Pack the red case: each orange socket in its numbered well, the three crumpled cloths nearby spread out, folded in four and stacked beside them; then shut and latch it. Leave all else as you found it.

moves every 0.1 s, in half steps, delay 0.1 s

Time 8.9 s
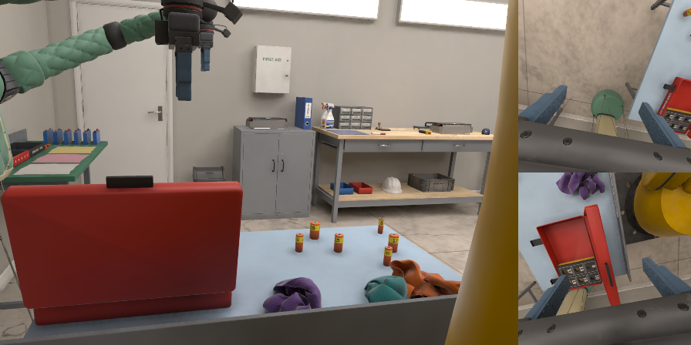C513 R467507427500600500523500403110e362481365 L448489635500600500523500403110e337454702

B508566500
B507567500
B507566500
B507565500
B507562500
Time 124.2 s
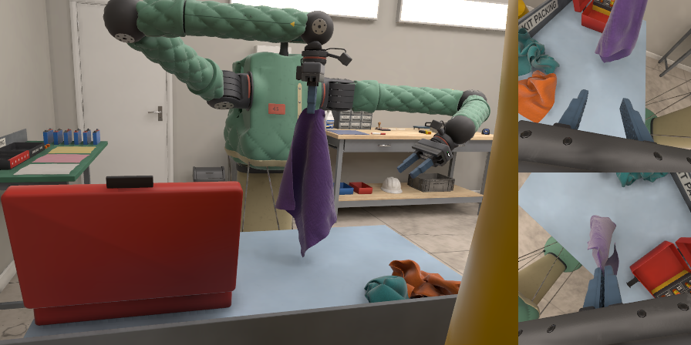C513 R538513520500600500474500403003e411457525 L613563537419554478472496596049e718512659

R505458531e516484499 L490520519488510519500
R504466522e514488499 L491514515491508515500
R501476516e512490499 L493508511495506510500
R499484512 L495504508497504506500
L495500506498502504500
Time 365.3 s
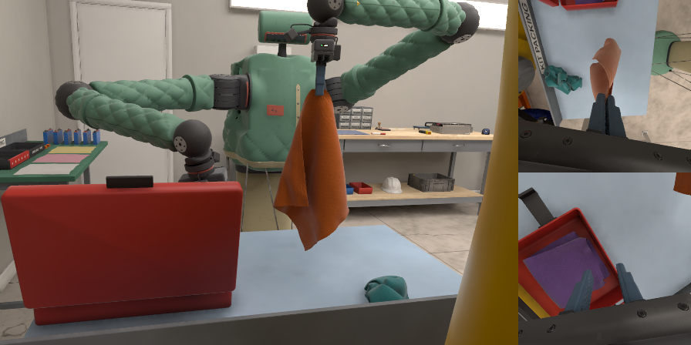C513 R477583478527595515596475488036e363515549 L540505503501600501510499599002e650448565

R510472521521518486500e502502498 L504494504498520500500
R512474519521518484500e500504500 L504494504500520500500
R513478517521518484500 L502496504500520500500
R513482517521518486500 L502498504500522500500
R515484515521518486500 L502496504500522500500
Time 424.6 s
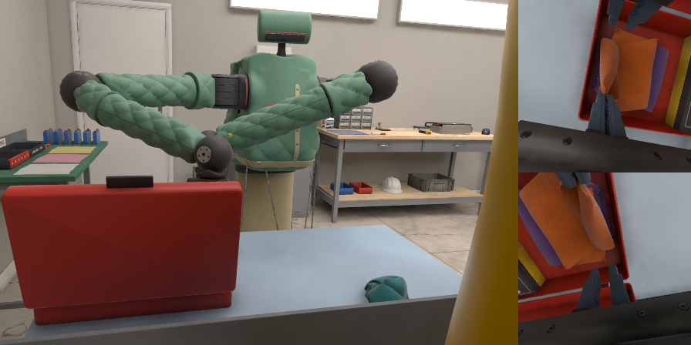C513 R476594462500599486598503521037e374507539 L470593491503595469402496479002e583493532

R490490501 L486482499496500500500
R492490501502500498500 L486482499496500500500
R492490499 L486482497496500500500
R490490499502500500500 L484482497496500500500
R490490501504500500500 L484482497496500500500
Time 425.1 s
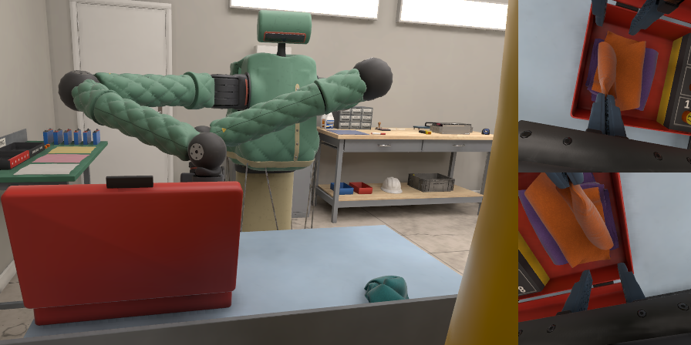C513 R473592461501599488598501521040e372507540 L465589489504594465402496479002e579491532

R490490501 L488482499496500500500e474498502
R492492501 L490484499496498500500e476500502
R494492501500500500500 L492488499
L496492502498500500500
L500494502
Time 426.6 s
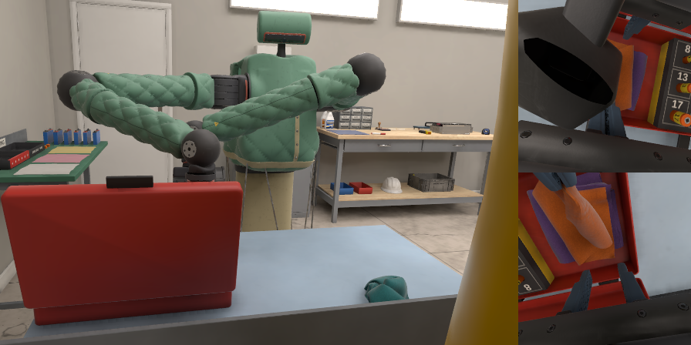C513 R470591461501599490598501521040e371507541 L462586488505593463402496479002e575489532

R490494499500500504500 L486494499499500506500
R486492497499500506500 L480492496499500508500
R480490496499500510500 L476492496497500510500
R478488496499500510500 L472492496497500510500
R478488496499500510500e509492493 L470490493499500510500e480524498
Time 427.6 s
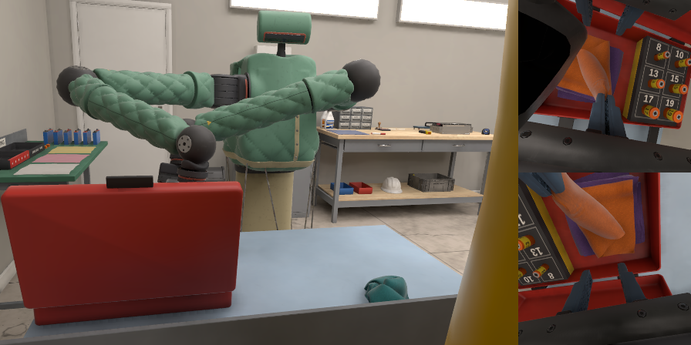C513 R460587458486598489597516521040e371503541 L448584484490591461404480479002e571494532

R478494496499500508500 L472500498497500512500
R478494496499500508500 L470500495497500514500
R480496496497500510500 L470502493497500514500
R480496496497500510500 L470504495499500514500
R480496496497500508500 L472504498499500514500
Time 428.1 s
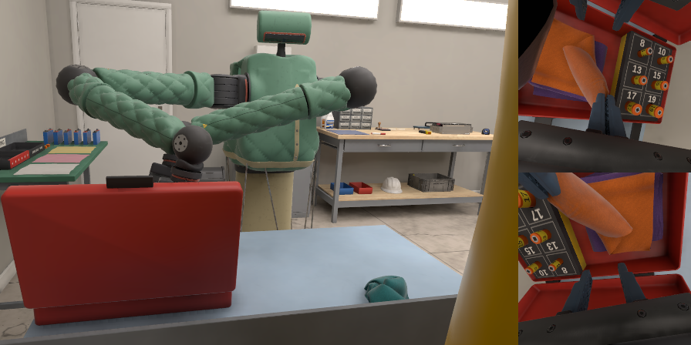C513 R454587456478597487595524521040e371503542 L439585482479589459407469480002e569500532

R478498494497500508500 L472502496497500512500e480532502
R478498494499500510500e509500491 L472504496497502512500e478530502
R478498496499500510500 L472506496497502514500
R480494494497500508500 L474504496497500514500
R478504498497500508500 L474514500497500512500
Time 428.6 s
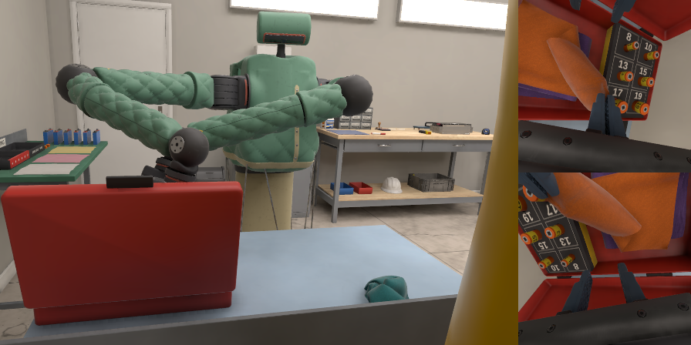C513 R447587454471595485593531520040e370502542 L431588480468585458411458481002e567505532

R478498496497500508500 L476508498497500512500
R482500496499500506500 L480506498497500510500
R488500499500500504500 L486504499499500506500
R496498502500500504500 L492502501500500504500
R500496502
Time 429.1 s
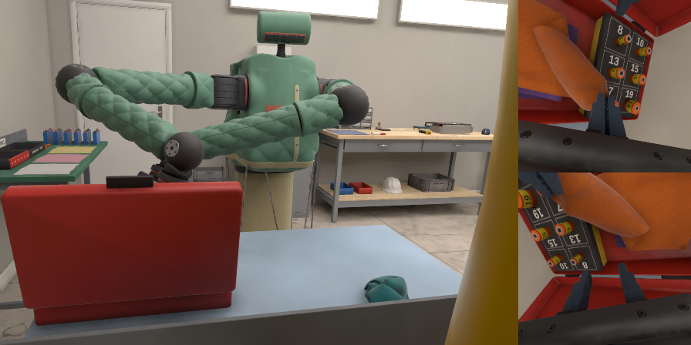C513 R442589452466593484591536520040e370502542 L426591479462582457415451481002e565511532

L502496502498500502500
hold
hold
hold
R500494502500500500494 L504494504e488504503
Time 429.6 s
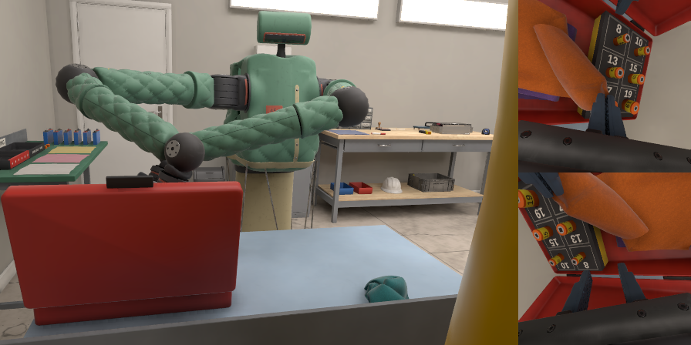C513 R442588452465593484591537520040e370502542 L425591479461581456416450482002e566511532

R498492502500500498500e507502495 L510490505502500498500
R496490502 L516482505502500496500e494496497
R494492503500500498500 L519480508503502494500
R492480499500500496500 L522466506505502494500
R490482499500500496500e500494498 L530466507505502492500
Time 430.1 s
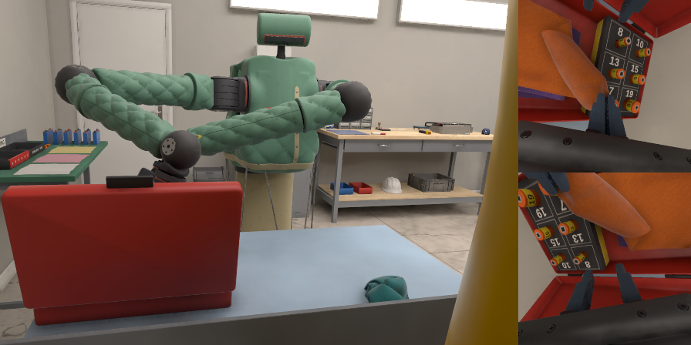C513 R441587452468593485592535520034e368503544 L429586479464584459414453481002e568506532

R488484499500500496500 L534466507505502490500
R488484499500500496500 L532464507505500490500
R488486499502500496500 L531466509507500491500
R488480497502500496500 L532462507507502493500
R488482499500500496500 L534464505505502492500
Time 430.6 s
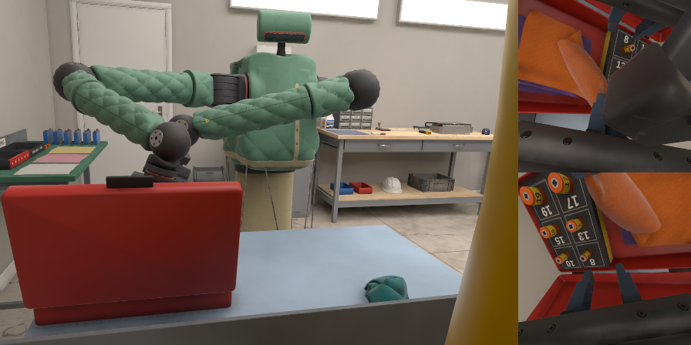C513 R437583451471595486593531520034e366501546 L437578481470588463410462480002e573498531

R488482499500500496500 L534460505505502490500
R490480501501500494500 L529460509505500490500
R488480501503500494500 L531460509505500492500
R488482501503500494500 L532456507503500494500e508480503
R490482499501500492500 L534454505503502494500
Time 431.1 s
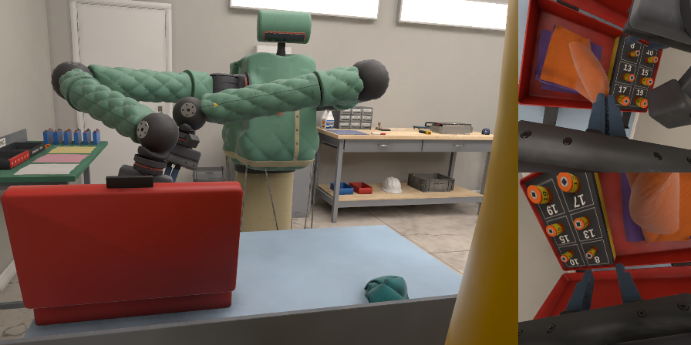C513 R433579450476596487594526521034e363501550 L446567482477591467407469480002e579490532

R490480501501500492500 L532454507503502494500
R490478501503500492500 L530450505503500494500
R492482503503500492500 L530452505
R490482503501500490500 L530450507502500496500
R490480503501500490500e498496502 L532452507503500494500e506478505
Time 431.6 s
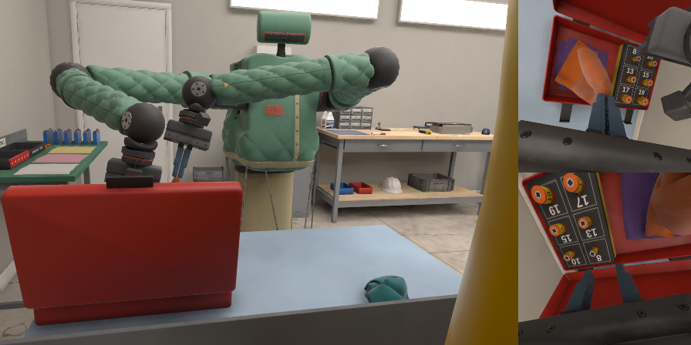C513 R430574450485598489596517521034e360501554 L455554483481593469406474480002e586483533

R488480501503500490500 L532450505503500494500
R490480503503500492500 L530450507502500496500
R492482505503502492500 L530452507502500496500
R495480506503504488500 L530452505503500494500
R497478510505506486500 L532452505505500492500
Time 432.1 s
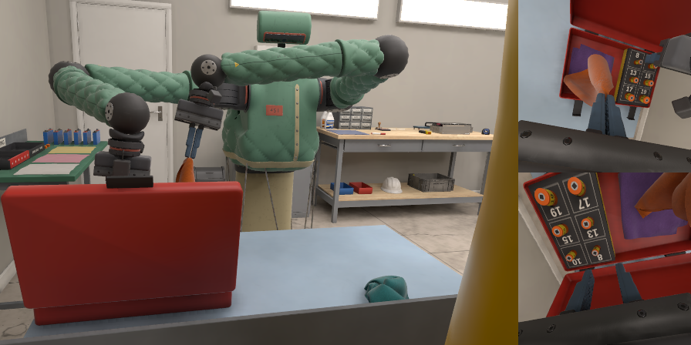C513 R427570450493599492598508520034e357500557 L462542483485595471405479479002e591474535

R501480516507510487500 L530456507507500493500
R506480521509514485500 L530456507507502493500e498486504
R510478525512518481500 L530458505509502493500
R514478527514520479500 L530458505511500493500
R515480529514520481500 L530462507511500493500
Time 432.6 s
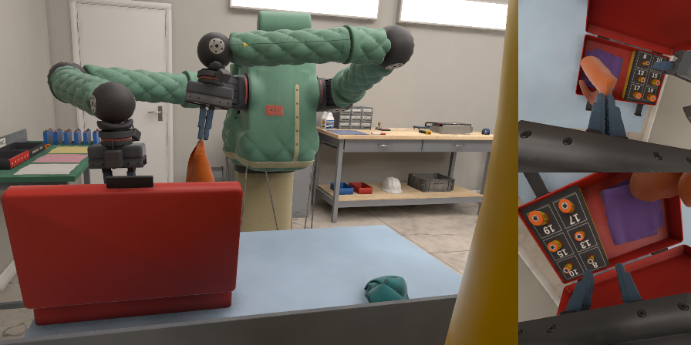C513 R429566455509600501599491506034e354501561 L469532484491597478403487479002e595469537

R516478527514520481500 L530460507511500491500
R514478527514522479500 L530460507511500491500
R513478529516522479500 L530460507511500491500
R515480531514520481500 L532464507511500493500e490492501
R518482528514518481500 L532468507508500495500
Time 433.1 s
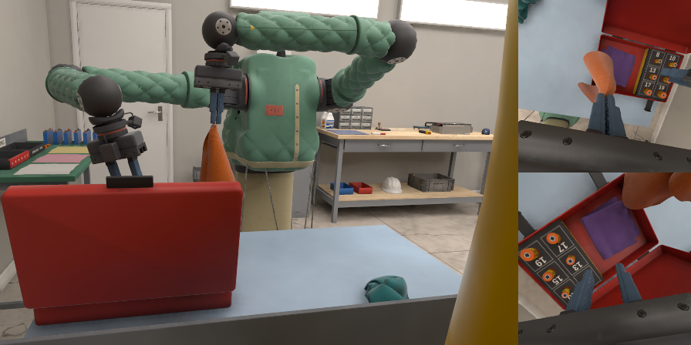C513 R432561462528595510595474484034e351502566 L477522485499599489403496478002e596464539

R515488517509510489500 L520480506504500496500
R505494507502504496500 L508492503
R502496504
hold
L502496504
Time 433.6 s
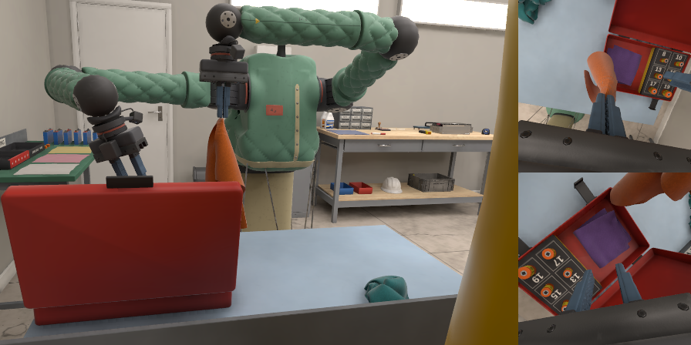C513 R434560464534593512593469478034e350503567 L479520485500600491402498478002e597463539

hold
hold
R504494504 L504496504
L504496504
hold
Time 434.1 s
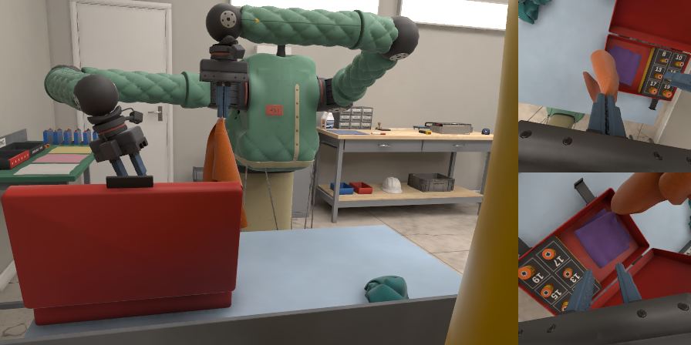C513 R434560464534593512593469478034e350503567 L480520485500600491402498478002e598463539

hold
hold
R513494517507508493500 L517490508502496498500
R525490530513518485500 L533486511504492498500
R533490537516522483500 L541488514504490498500
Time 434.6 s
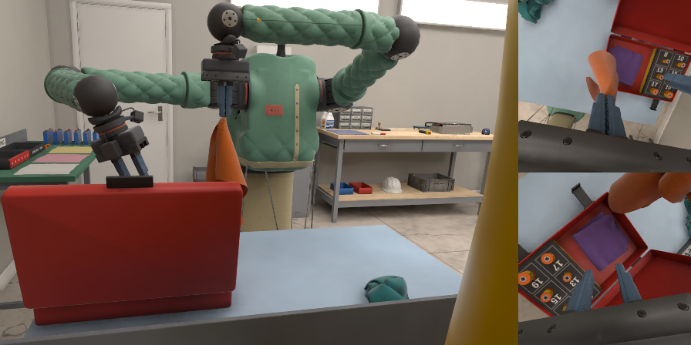C513 R437559468542590515588465468034e349503569 L484518486502600493403500474002e600462540

R537492539516522483500 L541494516504490500500
R537494539516522481500 L541496514504488502500
R537494537516522481500 L539500513504488500500
R537496537516522481500 L539500513504488500500e520506502
R535496537516520481500 L539498515504488500500
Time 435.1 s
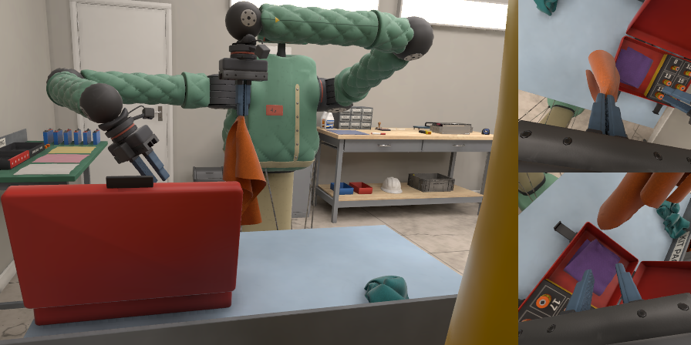C513 R446558477557580517574458448034e346506574 L493519489502600496406500465002e610462542

R535494539516520481500 L543496516502486502500
R537494539516522481500 L541498516502486502500
R537494537516522483500 L543498514504488500500
R537494537516522481500 L541498514504488500500
R537494535516522481500 L541500514504488500500e522504506
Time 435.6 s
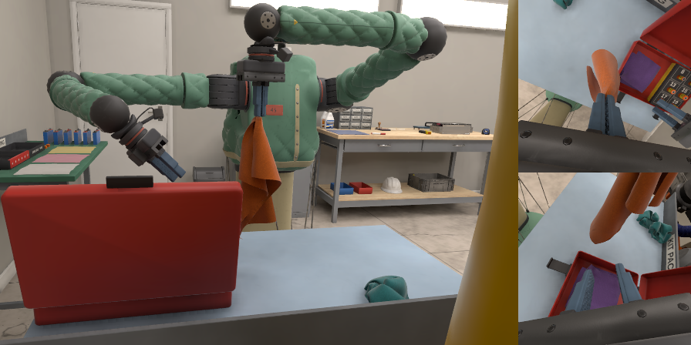C513 R455558486573567514554456428034e342508582 L504519492501600498411500454002e621462544

R535496535516522481500 L539500515502488500500e522504506
R537496535516520483500 L537500515502488500500e522510504
R539498536514520483500 L537502515502488500500e522512504
R539500534514520483500 L537504511502488500500e522510504
R539500532514520483500 L535506513500488500500
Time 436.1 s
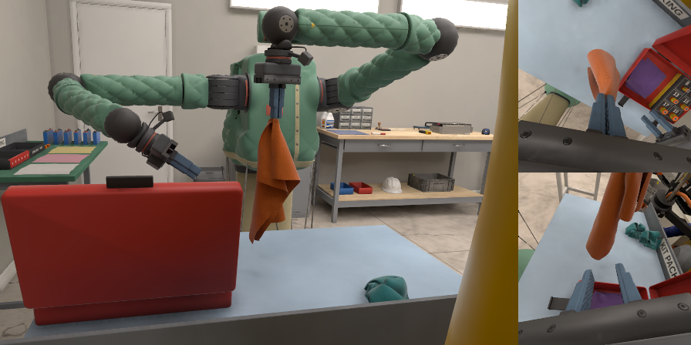C513 R466558496586551506529462412034e339509588 L515520496500600500418501443002e630462548

R542500530514520483500 L535506511500488500500
R542500530513518485500 L533506513500490500500
R541500532516518483500 L533506513500490500500
R541502532516520483500 L533506513500488500500
R540502530513520485500 L533506513500488500500
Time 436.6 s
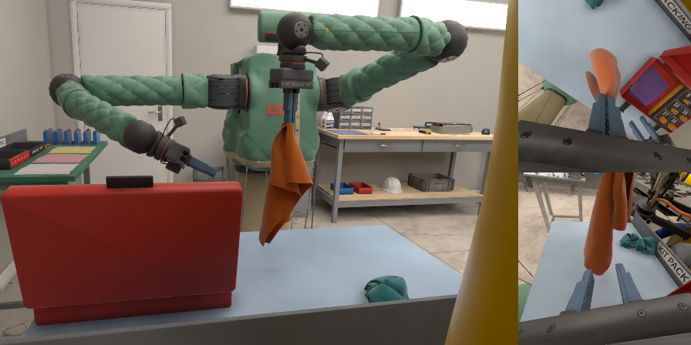C513 R476559503592539497510470405034e338510592 L523523498500600500424501435002e638463551

R541502532513520485500 L535506513500490500500
R541502532514520483500 L533506513500490500500e517506508
R542500530514520483500 L533506511500488500500e517504508
R540502530514518483500 L531506513500488500500e516508505
R540502530514518483500 L533506513500490500500e518510506
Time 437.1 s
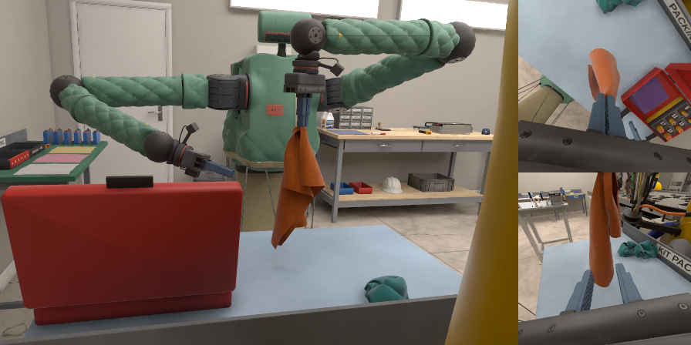C513 R488561511595524483486485402034e337512592 L532526501500600500432500427002e646463555

R540502530513520485500 L533506513500490500500e519510508
R536500527513518487500 L531506513500490500500e514508505
R530502525511516487500 L527504510500490500500
R524500520509512489500 L521502508500492500500
R517500514507508493500e505512484 L515502507500496500500
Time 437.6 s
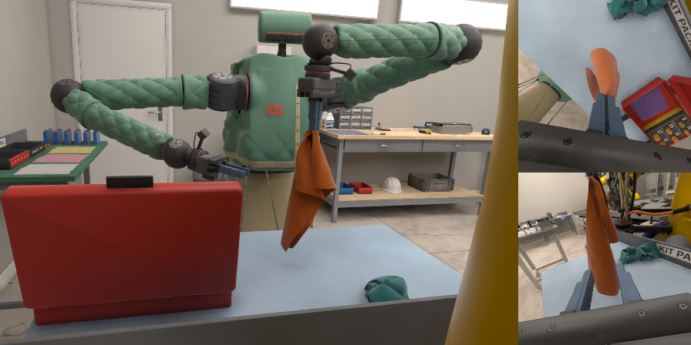C513 R496562517594516472472497404034e338516591 L539527503500600500438500422002e652463559

R513500511505506494500 L511500507
L506498505500498500500
hold
R504496504
hold
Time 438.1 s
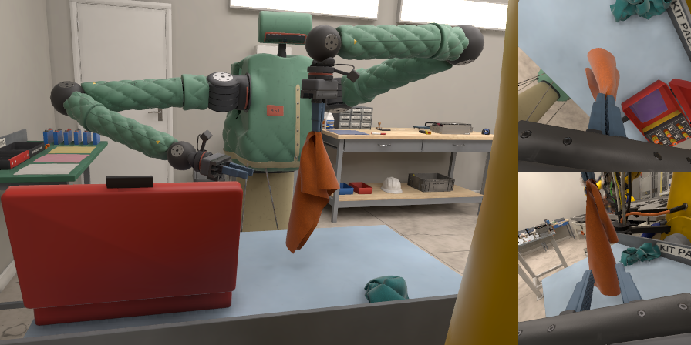C513 R497562517594515469469500405034e338517590 L540528503500600500439501421002e653464559

hold
hold
hold
L502498502
hold
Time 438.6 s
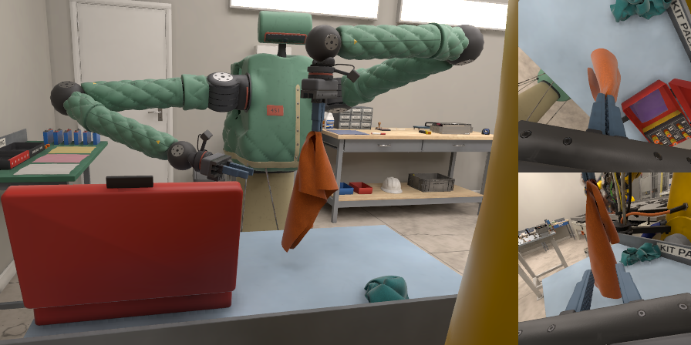C513 R497562518594515470469500405034e339517590 L540528503500600500439501421002e653464559

L502498502
hold
hold
hold
hold
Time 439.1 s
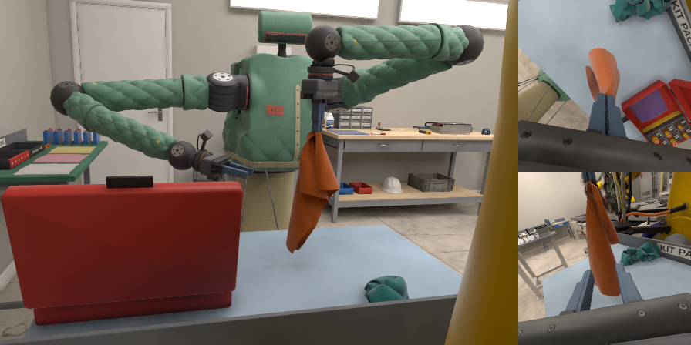C513 R497562518594515470469500405034e339517590 L540528503500600500439501421002e653464559

hold
hold
hold
hold
hold
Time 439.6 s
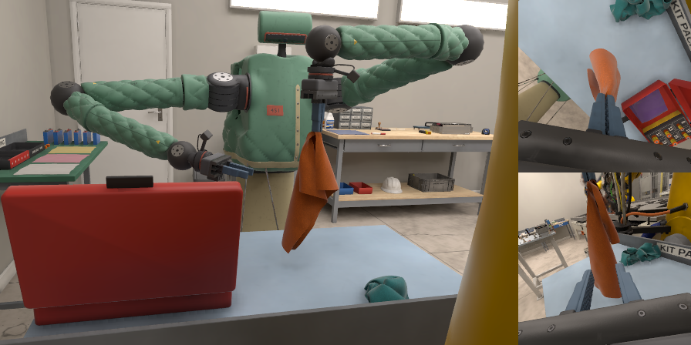C513 R497562518594515470469500405034e339517590 L540528503500600500439501421002e653464559

hold
hold
hold
hold
hold
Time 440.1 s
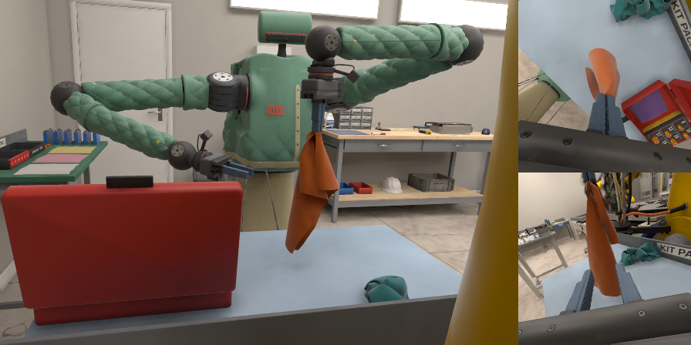C513 R497562518594515470469500405034e339517590 L540528503500600500439501421002e653464559

hold
hold
hold
hold
hold
